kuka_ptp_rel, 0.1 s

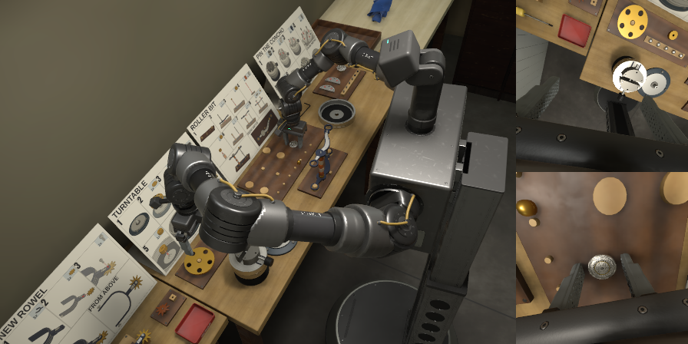R joints 82 40 -123 78 -51 1 -135, 534 -393 873, 0 0 -100, 100 -9 0, 50. L joints 128 33 -128 95 -72 30 147, 549 315 1230, 0 0 -100, 0 -100 0, 110. Torso joints 879. Base. Camera 34 868 2261, 32 -58 -75, -93 -36 -12

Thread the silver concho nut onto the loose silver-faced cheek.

R: PTP_REL {A1 0.00, A2 0.10, A3 0.02, A4 0.30, A5 0.07, A6 -0.38, A7 0.16}
R: GRIP(10.5)
